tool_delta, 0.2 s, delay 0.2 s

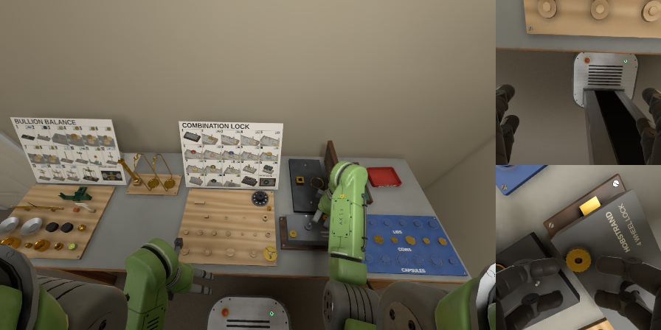R 275 715 314, 0 100 0, -53 0 -85, 32, tips 18 -24 131, 18 24 131, -18 23 130, -18 -23 130. L -183 679 87, 0 100 0, 100 0 -2, 126, tips 18 74 147, 18 -74 147, -18 -74 147, -18 74 147. Base. Camera 799, 0 79 61, 100 0 0

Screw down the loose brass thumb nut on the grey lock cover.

R504513514500500415487t500506500i500493500m500494501r500506501 L500500500500500500500 B500500500
